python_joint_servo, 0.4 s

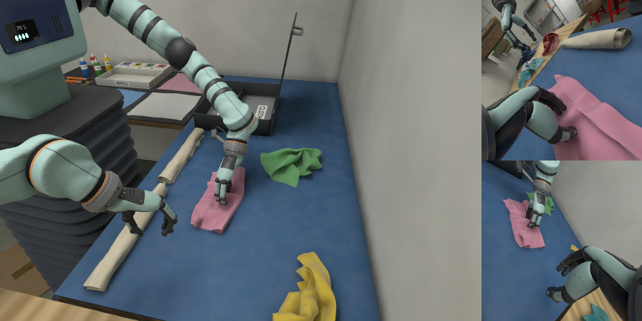R joints 25 64 -46 116 58 -57 43, 414 -231 121, 0 0 -100, 87 50 0, 31, tips 13 18 104, 18 62 105, 3 62 105. L joints 53 16 -63 48 113 -60 -57, 478 7 13, 0 -3 -100, 5 100 -3, 33, tips 13 -18 104, 17 -63 105, 3 -63 105. Torso joints 356. Base. Camera 662 -528 527, -21 79 -58, 97 25 0
right.servo_j([0.439, 1.109, -0.798, 2.032, 1.017, -0.992, 0.755])
right.gripper.move(0.031)
right.move_thumb(0.013, 0.018, 0.104)
right.move_index(0.018, 0.062, 0.105)
right.move_middle(0.003, 0.062, 0.105)
left.servo_j([0.917, 0.280, -1.095, 0.830, 1.969, -1.045, -1.000])
left.gripper.move(0.033)
left.move_thumb(0.013, -0.018, 0.104)
left.move_index(0.017, -0.063, 0.105)
left.move_middle(0.003, -0.063, 0.105)
torso.move(0.356)
base.move(0.000, 0.000, 0.000)

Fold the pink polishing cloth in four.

right.servo_j([0.441, 1.107, -0.799, 2.030, 1.019, -0.994, 0.755])
right.move_thumb(0.013, 0.017, 0.104)
left.servo_j([0.912, 0.280, -1.090, 0.821, 1.973, -1.048, -1.013])
left.gripper.move(0.059)
left.move_thumb(0.012, 0.005, 0.103)
left.move_index(0.017, -0.072, 0.105)
left.move_middle(0.003, -0.072, 0.105)
